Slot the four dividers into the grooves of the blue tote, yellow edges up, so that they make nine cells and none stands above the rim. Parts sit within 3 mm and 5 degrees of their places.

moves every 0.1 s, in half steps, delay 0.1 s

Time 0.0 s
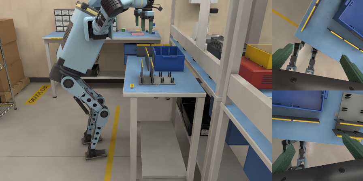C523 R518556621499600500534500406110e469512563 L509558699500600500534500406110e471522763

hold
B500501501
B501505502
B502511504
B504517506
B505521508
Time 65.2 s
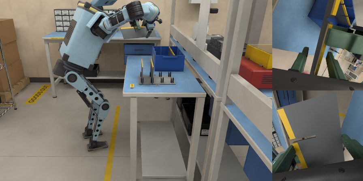C523 R519569717473571565527570434107e499522613 L506569712528570434526429435042e462545819

L500500500502498499460
L500500500502500499460
L500500500500500500460
hold
hold
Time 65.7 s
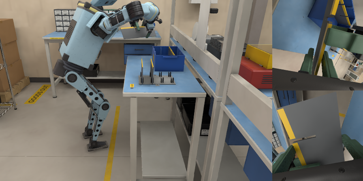C523 R519569717473571565527570434107e499522613 L506569712528570435526429435012e462544819

hold
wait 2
R500500500500500500510
hold
R502496496
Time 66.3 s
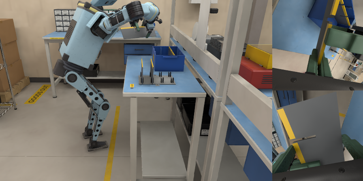C523 R519569717473571565527570434109e499522613 L506569712528570434526429435003e462545819

R504488489
R509474476
R516456460
R525446444496500498500
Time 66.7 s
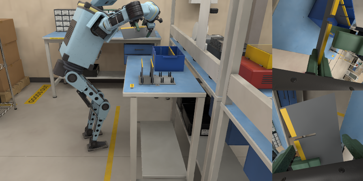C523 R520567715473571565527570434110e498522612 L506569712528570435527429435003e462544819

R535446427486500493500
R544454417472500490500
R555462407460502484500
R561470399452502481500
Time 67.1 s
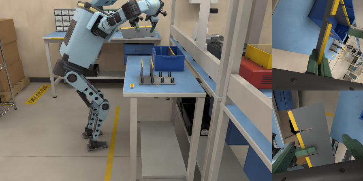C523 R527556700477578558530562428110e493520608 L506569712528570435526429435003e462544819

R565474395445500479500
R565476395443500478500
R559478403446500478500
R549480420455500481500
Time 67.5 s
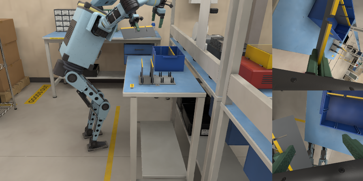C523 R541550678490596525537527411110e491511613 L506569712528570435527429435003e462544819

R535484443467500486500
R522492467481500493500
R509498486490500498500
R505500496
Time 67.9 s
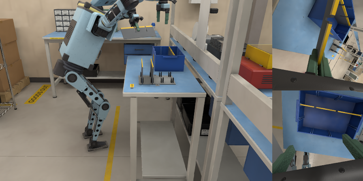C523 R548546666500600502538502408110e490506617 L506569712528570435526429435003e462544819

hold
hold
hold
B500497497
B500494493
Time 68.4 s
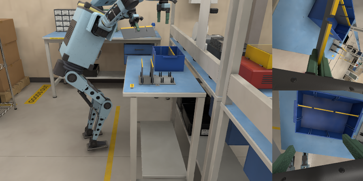C523 R549546665500600500538500408110e490506617 L506569712528570435526429435003e462544819

L500500497 B500490488
B500486484
B501482480
B501479477
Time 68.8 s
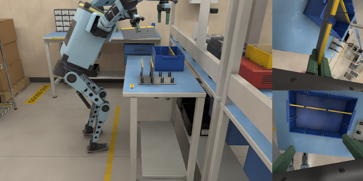C523 R549546655500600500534500406110e489506611 L508569704526570433524429434003e467544813

B500476473
B500473470
B500471466
B500468464
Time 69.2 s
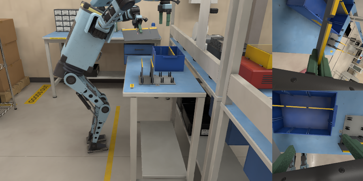C523 R548546633500600500526500404110e484506595 L511569685520570432518429432003e478544798

B500466462
B501464460
B500463458
B500462456
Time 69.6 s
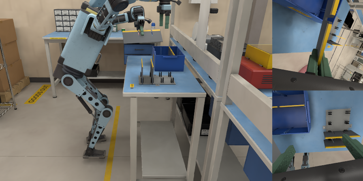C523 R543546602500600500515500401110e476506572 L513569658512570430510429431003e493544775

B500462456
B500461455
B500461456
B500461456
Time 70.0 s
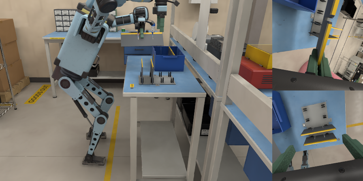C523 R533546568500600500502500400110e463506548 L511569628502570429501429430003e506544747

B500462457
B500463458
B500465460
B500467462
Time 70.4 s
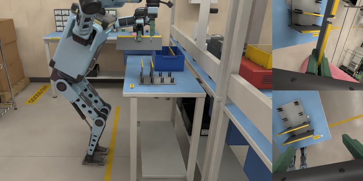C523 R521546540500600500490500400110e447506526 L506569602494570429493429430003e516544717

B500469465
B500471467
B500473470
B501476473
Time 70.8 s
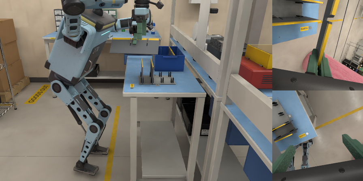C523 R505546513500600500479500402110e432506509 L497569576486570430485429431003e521544692

B501480477
B500484481
B500487485
B500490490
